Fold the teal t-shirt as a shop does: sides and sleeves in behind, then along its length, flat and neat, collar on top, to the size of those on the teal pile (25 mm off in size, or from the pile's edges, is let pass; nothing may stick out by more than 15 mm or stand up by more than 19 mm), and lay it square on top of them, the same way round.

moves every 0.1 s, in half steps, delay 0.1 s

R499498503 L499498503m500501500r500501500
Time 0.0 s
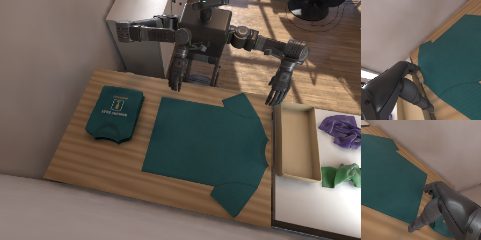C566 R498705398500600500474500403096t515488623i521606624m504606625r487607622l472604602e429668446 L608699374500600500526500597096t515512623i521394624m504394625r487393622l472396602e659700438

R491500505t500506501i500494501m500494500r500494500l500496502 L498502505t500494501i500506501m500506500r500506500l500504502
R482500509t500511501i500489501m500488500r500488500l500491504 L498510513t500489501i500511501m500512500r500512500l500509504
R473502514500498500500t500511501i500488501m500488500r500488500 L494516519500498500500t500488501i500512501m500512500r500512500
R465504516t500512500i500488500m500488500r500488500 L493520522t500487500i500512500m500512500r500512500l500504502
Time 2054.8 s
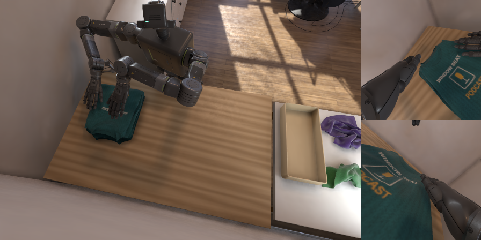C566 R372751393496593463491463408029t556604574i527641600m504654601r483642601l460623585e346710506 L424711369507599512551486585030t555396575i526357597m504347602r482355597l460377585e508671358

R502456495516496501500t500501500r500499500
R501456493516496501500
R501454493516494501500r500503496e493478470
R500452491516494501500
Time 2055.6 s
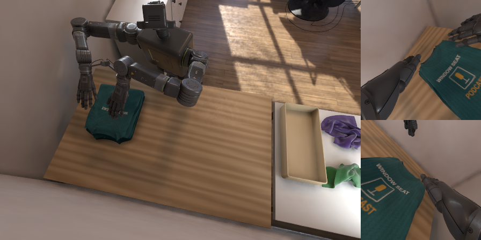C566 R371732390498599485499485401028t556604574i526641600m504654601r483641602l460623585e343702493 L424711369507599512551486585030t555396575i526357597m504347602r482355597l460377585e508671358

R499456485514494501500
R499460485513494500500
R498460483515496499500
R498460483514496501500
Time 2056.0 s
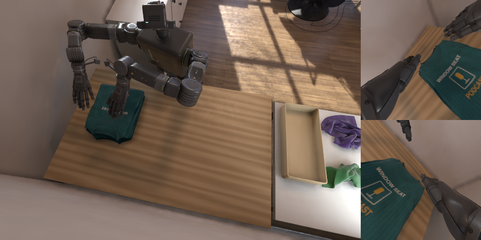C566 R370723387499600498503498400028t556604574i526641600m504654601r483641602l460623585e343697481 L424711369507599512551486585030t555396575i526357597m504347602r482355597l460377585e508671358

R499464485513496502500
R499468485512496501500
R497470486512496501500
R498472488509498500500
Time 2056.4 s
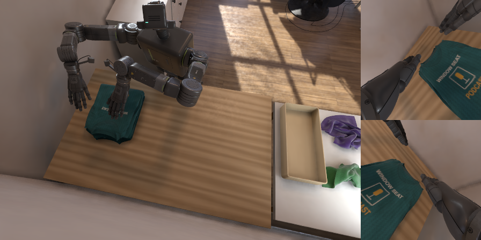C566 R369716384499600507506507400028t556604574i526641600m504654601r483641602l460623585e344694474 L424711369507599512551486585030t555396575i526357597m504347602r482355597l460377585e508671358

R501476488509498500500
R500480491507498501500
R502486495
hold
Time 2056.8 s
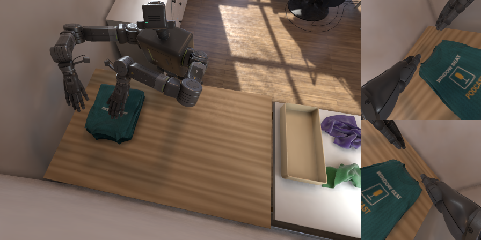C566 R369712382499599513508513401028t556604574i526641600m504654601r483641602l460623585e346690468 L424711369507599512551486585030t555396575i526357597m504347602r482355597l460377585e508671358

R503498501500500500500
hold
hold
hold
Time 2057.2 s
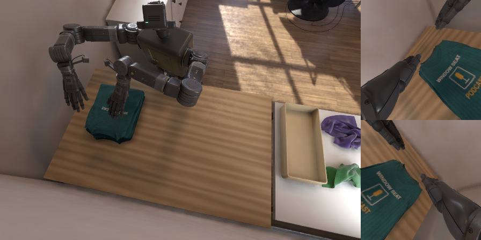C566 R369711381499599514508514401028t556604574i526641600m504654601r483641602l460623585e346690467 L424711369507599512551486585030t555396575i526357597m504347602r482355597l460377585e508671358

hold
hold
hold
hold
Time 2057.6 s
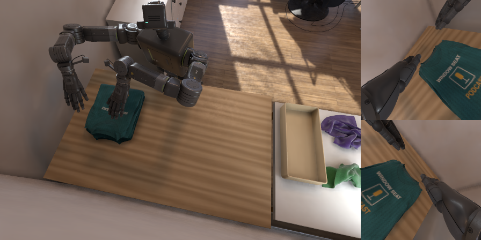C566 R369711381499599514508514401028t556604574i526641600m504654601r483641602l460623585e346690467 L424711369507599512551486585030t555396575i526357597m504347602r482355597l460377585e508671358

done
